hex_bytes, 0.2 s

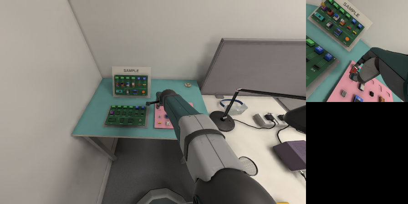R 29 537 436, -11 99 4, 1 -4 100, 12, tips 15 27 124, 15 64 125, 6 43 65. Base. Head 83 49. Camera 605, 0 76 65, 100 0 0

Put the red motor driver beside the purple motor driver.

800800800800800800FFF800800800800800800800800800619800800800800
